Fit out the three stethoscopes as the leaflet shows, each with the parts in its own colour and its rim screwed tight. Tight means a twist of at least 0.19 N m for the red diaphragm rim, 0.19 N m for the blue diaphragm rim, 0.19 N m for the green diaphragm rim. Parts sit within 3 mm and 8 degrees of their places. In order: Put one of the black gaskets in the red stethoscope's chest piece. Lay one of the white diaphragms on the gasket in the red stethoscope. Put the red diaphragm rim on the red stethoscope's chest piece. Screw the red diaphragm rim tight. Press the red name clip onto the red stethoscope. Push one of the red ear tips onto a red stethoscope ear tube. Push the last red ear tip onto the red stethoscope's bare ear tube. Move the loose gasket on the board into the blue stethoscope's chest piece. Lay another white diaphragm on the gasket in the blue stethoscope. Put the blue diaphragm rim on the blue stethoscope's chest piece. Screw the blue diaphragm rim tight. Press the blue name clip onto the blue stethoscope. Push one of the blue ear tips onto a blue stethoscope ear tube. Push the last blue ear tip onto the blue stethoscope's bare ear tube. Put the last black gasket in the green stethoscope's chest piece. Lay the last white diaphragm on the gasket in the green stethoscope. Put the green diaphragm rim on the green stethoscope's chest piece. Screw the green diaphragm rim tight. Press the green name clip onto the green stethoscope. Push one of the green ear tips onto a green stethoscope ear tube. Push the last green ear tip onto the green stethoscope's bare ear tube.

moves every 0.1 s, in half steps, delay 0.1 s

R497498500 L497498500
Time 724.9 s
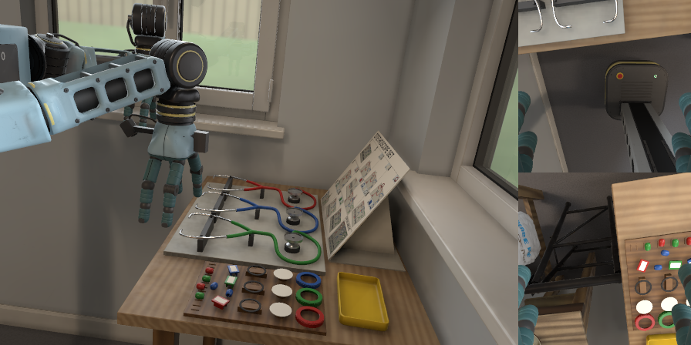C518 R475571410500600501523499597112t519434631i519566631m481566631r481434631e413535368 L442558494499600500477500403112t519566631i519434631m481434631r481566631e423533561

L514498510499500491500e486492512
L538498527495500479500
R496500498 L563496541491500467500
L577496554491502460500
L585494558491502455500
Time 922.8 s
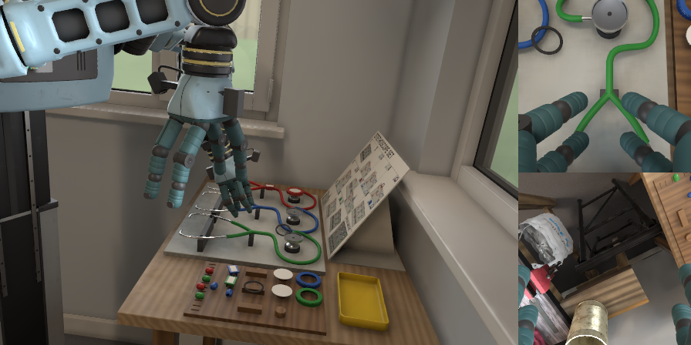C518 R489548376500600501556499583112t519434631i519566631m481566631r481434631e416513358 L501608494544590496490500401025t519521631i519479631m481479631r481521631e472511560

L457524359498500494500e586590379
L458538363499500496500
L461552368
L465554388
L470548411
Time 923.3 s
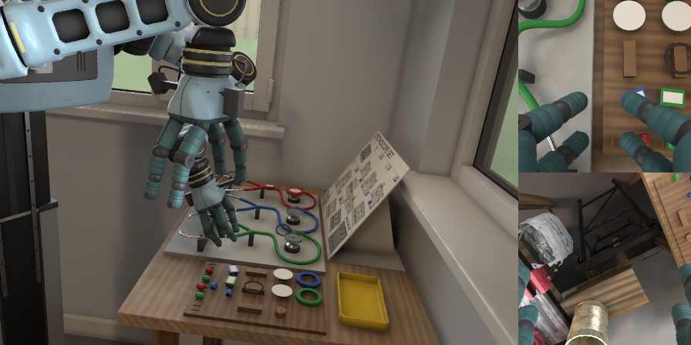C518 R489548376500600501556499583112t519434631i519566631m481566631r481434631e416513358 L494615468546589496490500400025t519521631i519479631m481479631r481521631e487529538

L479532442
hold
hold
hold
L497500500
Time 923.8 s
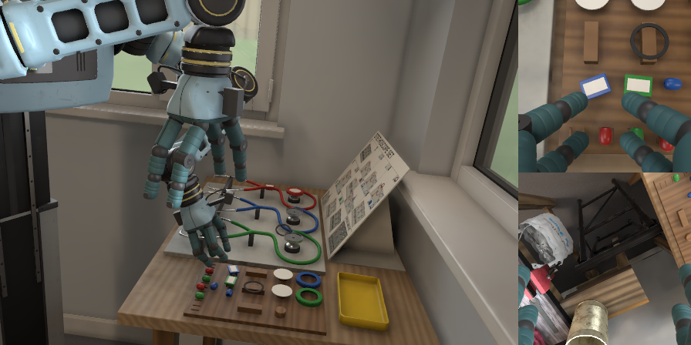C518 R489548376500600501556499583112t519434631i519566631m481566631r481434631e416513358 L491621458546589496490500400025t519521631i519479631m481479631r481521631e489537525

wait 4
L498500501
hold
hold
L497506500t500499500i500502500m500501500r500499500
L496514501t500496499i500505499m500505499r500495499
L496522501t500496500i500504500m500504500r500496500e502504486
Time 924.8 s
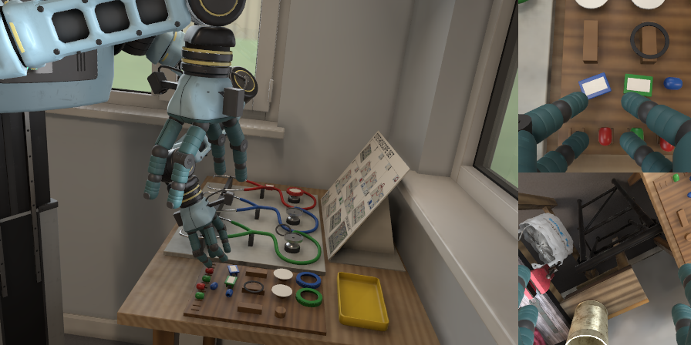C518 R489548376500600501556499583112t519434631i519566631m481566631r481434631e416513358 L491621458546589495490500401024t519520631i519480631m481479631r481521631e489538525

L496526501t500497499i500504499m500504499r500496499
L497526500t500499500i500501500m500501500r500499500e507498478
L498526501t500498499i500504499m500504499r500496499
L497520500t500501501i500499501m500499501r500501501e506496481
L498514501t500498500i500504499m500504499r500496499
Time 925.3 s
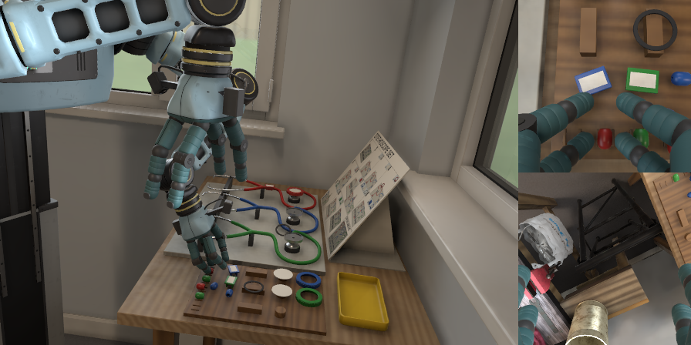C518 R489548376500600501556499583112t519434631i519566631m481566631r481434631e416513358 L490626458546589495490500401016t519516630i519485630m481484630r481516630e489538522

hold
L497502500t500500501i500499500m500499500r500501500
Lt500501500r500502501
Li500497501m500496501r500503501
Lt500501500m500496502r500503502
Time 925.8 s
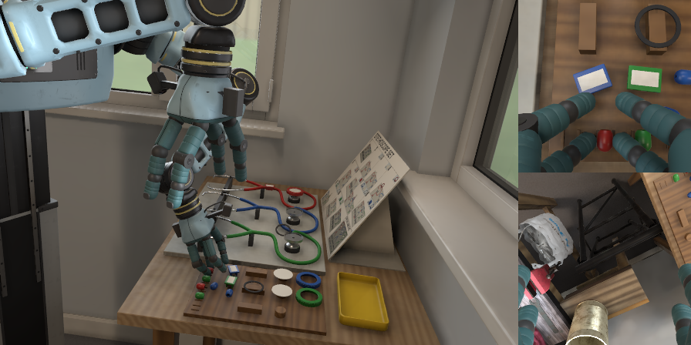C518 R489548376500600501556499583112t519434631i519566631m481566631r481434631e416513358 L490628458546589495490500400015t519516631i519485630m481485630r481515630e490538521

hold
Lr500504502
hold
Lt500496500i500503500m500501501r500499501
Lt500497499i500505499m500504499r500496499
Lt500497499m500505499r500495499
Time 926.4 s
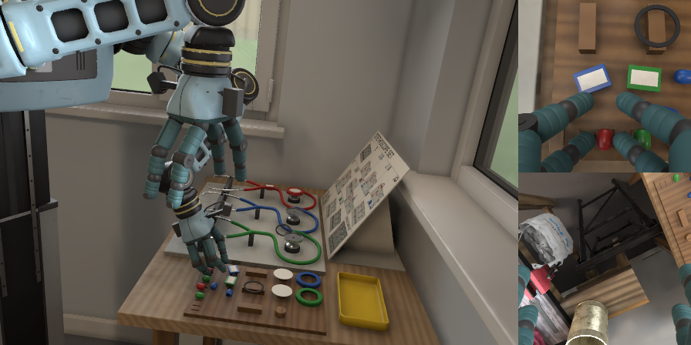C518 R488548376500600501556499583112t519434631i519566631m481566631r481434631e416513358 L490627458546589495490500401014t519515631i519485631m481484631r481515631e490538521

Lt500497499i500505499m500506498r500494498
Li500503499
hold
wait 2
L498496501
L498490501
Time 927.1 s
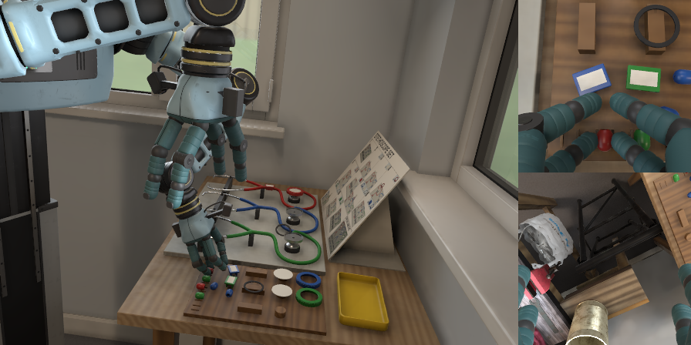C518 R488548376500600501556499583112t519434631i519566631m481566631r481434631e416513358 L490627458546589495490500401005t519512630i519490629m481487630r481513631e490538521

L500484500
L497480500
L497484500
hold
hold
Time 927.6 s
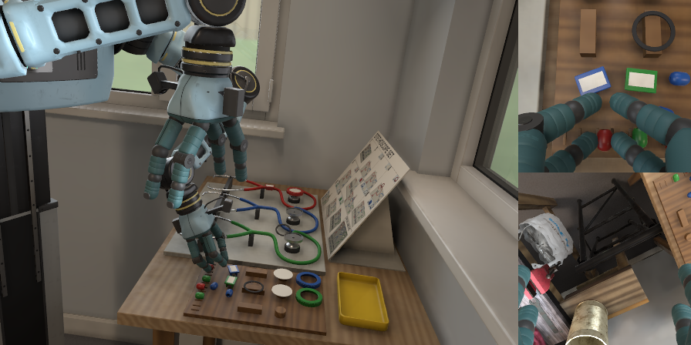C518 R489548376500600501556499583112t519434631i519566631m481566631r481434631e416513358 L490625458546589495490500401005t519512630i519490629m481487630r481513631e490537522

hold
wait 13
L500478507500492500500
L500458514500482500500
L501432529500470500500
L501420543502460499500
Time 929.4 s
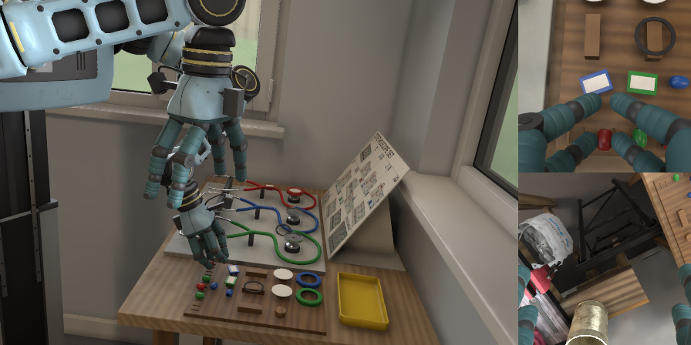C518 R489548376500600501556499583112t519434631i519566631m481566631r481434631e416513358 L491622459546589497493500400005t519512630i519490629m481487630r481513631e490536523

L504430561502452499500
L505454580502450499500
L507476593502448499500
L508488602502448499500
L509494604502448499500
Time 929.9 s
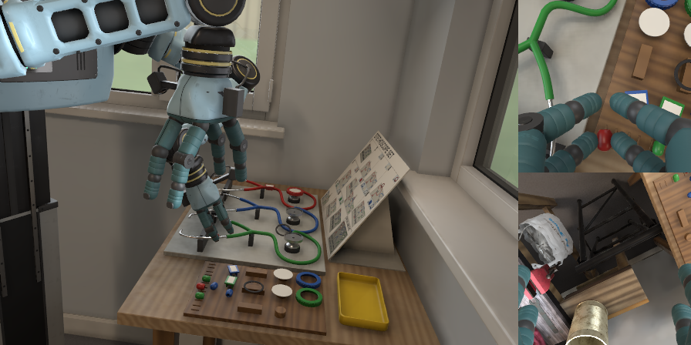C518 R489548376500600501556499583112t519434631i519566631m481566631r481434631e416513358 L492611471545589510523500403005t519511630i519490629m481487630r481513631e489531532

L509496604502448499500
L509496604500448500500
L510498605500450500500
L510496605500450500500
L510496608502448499500
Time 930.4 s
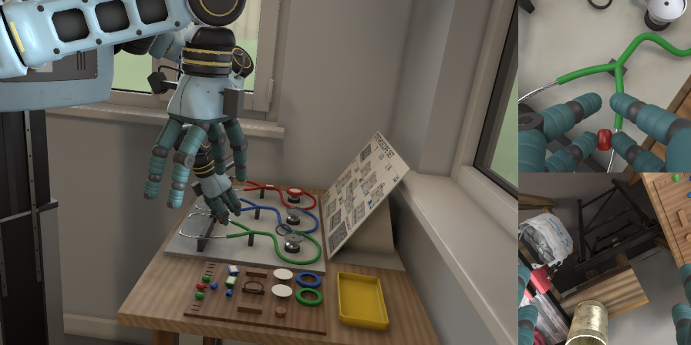C518 R489548376500600501556499583112t519434631i519566631m481566631r481434631e416513358 L494610492539589525555500416005t519511630i519490629m481487630r481513631e484525545

L511494607502448499500
L511492607503450500500
L505494609501452502500
L497496614500454500500
L483498622502460499500
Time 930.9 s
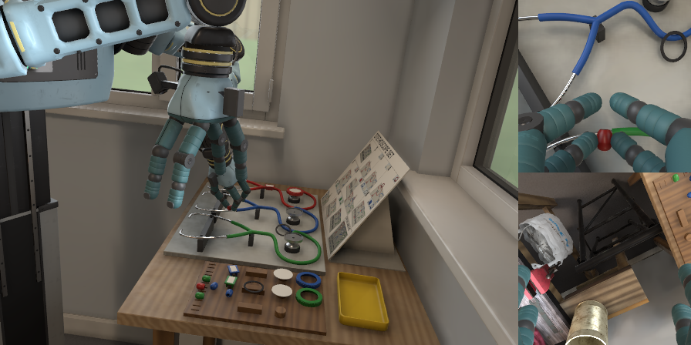C518 R489548376500600501556499583112t519434631i519566631m481566631r481434631e416513358 L496610514528589537579500439005t519511630i519490629m481487630r481513631e477516556

L469500629502466499500
L459500636502470499500e432440545
L456500639500472500500
L453498638500472500500
L452498637500472500500
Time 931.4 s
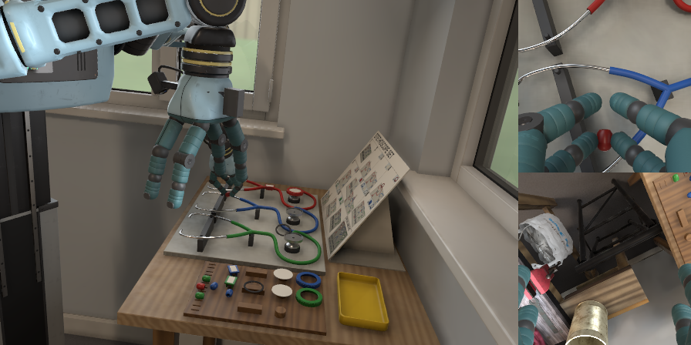C518 R489548376500600501556499583112t519434631i519566631m481566631r481434631e416513358 L491610540519589543592500460005t519511630i519490629m481487630r481513631e465504565

L453498638501472502500e436446520
L457498640500474500500
L457500640500474500500
L456502639502474499500
L455512634502474499500
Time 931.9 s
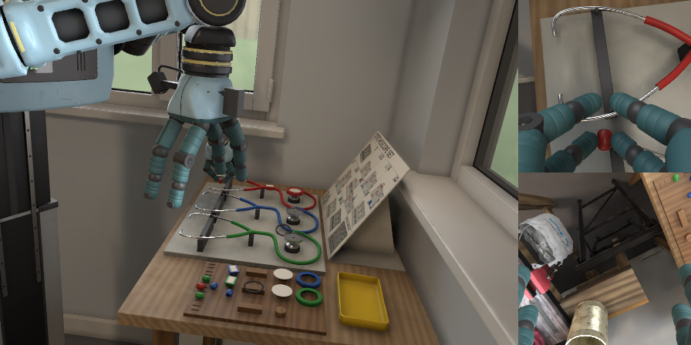C518 R489548376500600501556499583112t519434631i519566631m481566631r481434631e416513358 L483610567510589545597500478005t519511630i519490629m481487630r481513631e452493569

L457524623502474499500
L461536598500478500500
L469540571500484500500
L479530539
L487516519
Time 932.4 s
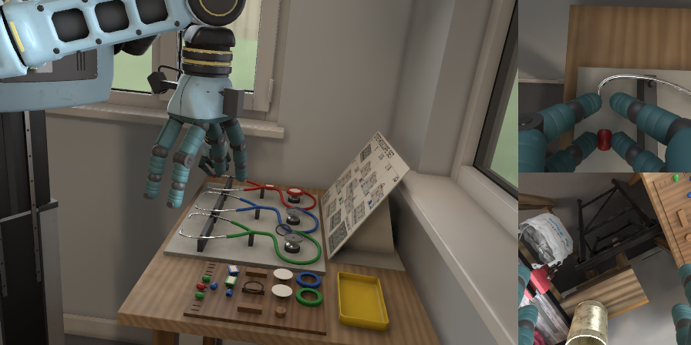C518 R489548377500600501556499583112t519434631i519566631m481566631r481434631e416513358 L475616590503589546600500493005t519511630i519490629m481487630r481513631e451492569

hold
hold
hold
hold
L498504501
L498510501
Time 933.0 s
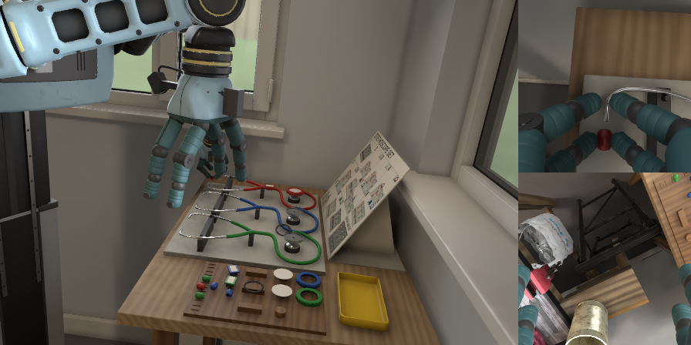C518 R489548376500600501556499583112t519434631i519566631m481566631r481434631e416513358 L474618592502589546600500495005t519511630i519490629m481487630r481513631e452494569

L500510503
L498508504
hold
hold
L498498501
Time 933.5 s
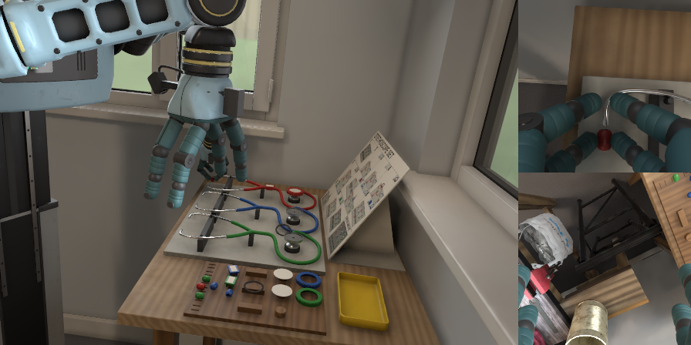C518 R489548376500600501556499583112t519434631i519566631m481566631r481434631e416513358 L474620593502589546600500495005t519511630i519490629m481487630r481513631e453495569

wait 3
Lr500496499
L496498501
L498498504
L497498507
L499498508t500502501i500497501m500500501r500501500
L497498507i500497502
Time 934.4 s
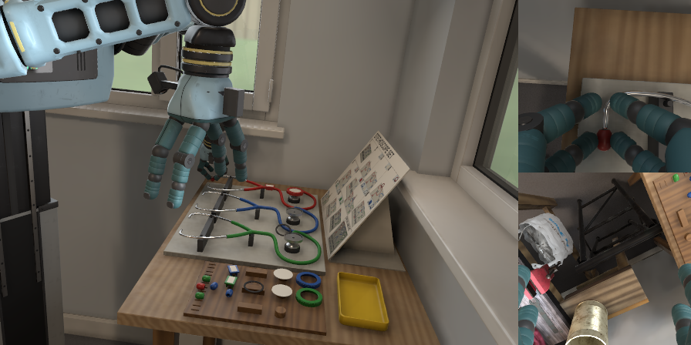C518 R489548376500600501556499583112t519434631i519566631m481566631r481434631e416513358 L474619594502589546600500495005t519511630i519490629m481487630r481512631e453495569

Lt500501501
hold
hold
hold
L497496502r500499500
L497494502
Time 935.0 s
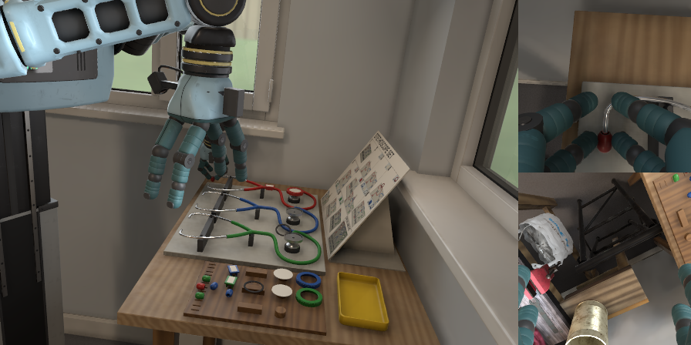C518 R489548376500600501556499583112t519434631i519566631m481566631r481434631e416513358 L474619595502589546600500495010t519513631i519487631m481487631r481514631e453495569

L497494502
hold
hold
hold
hold
hold
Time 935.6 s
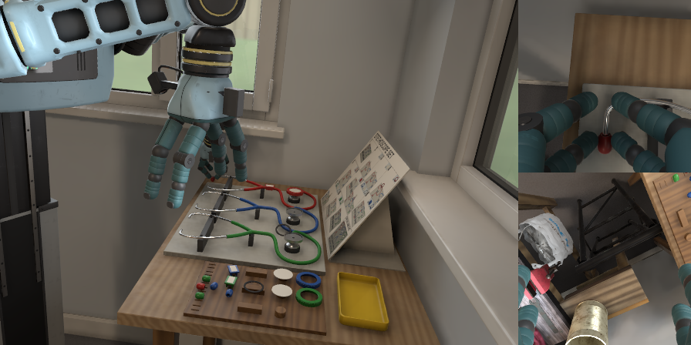C518 R489548376500600501556499583112t519434631i519566631m481566631r481434631e416513358 L474619595502589546600500495010t519513631i519487631m481487631r481513631e453494569

hold
L496498498
hold
hold
hold
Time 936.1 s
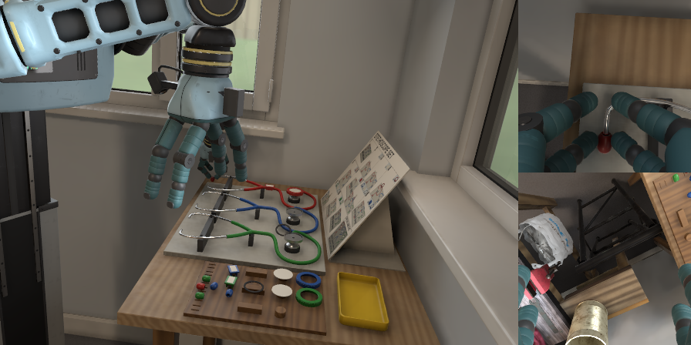C518 R489548376500600501556499583112t519434631i519566631m481566631r481434631e416513358 L474619595502589546600500495010t519513631i519487631m481487631r481513631e453494569

hold
hold
L497498492
L498498487
L498502480
